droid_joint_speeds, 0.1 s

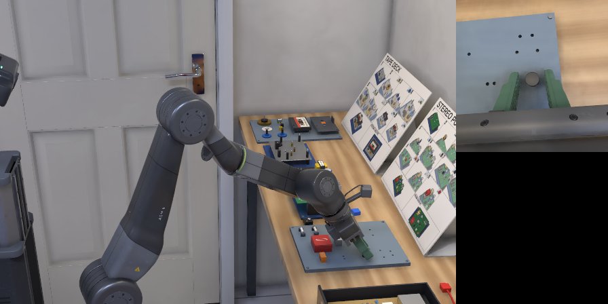R joints -18 33 87 -23 28 -144, 674 107 830, 57 -1 -82, 0 -100 0, 32. Torso joints 249. Base. Camera 201 -1219 1728, 9 90 -42, 99 -11 -1

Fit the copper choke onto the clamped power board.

[0.00, -0.01, 0.00, -0.01, 0.02, 0.01, 1.00, 0.000, 0.000, 0.000, 0.00]
